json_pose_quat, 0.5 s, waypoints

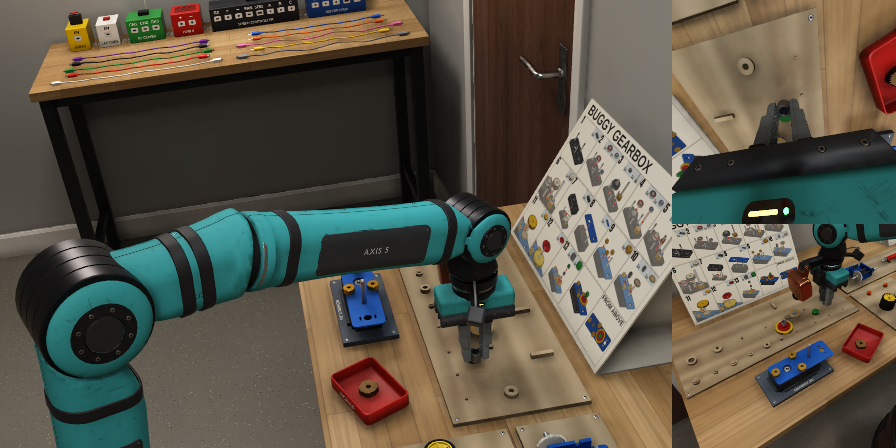R 554 -346 54, 0 0 -100, -49 87 0, 17. Camera -428 -597 928, 77 36 -53, 37 -93 -10
{"arm": {"position": [0.554, -0.346, 0.054], "rotation": [0.002, 0.251, -0.968, 0.001], "gripper": 0.017}}

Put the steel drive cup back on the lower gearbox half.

{"arm": {"position": [0.648, -0.175, 0.125], "rotation": [0.000, 0.247, -0.969, 0.002], "gripper": 0.000}}
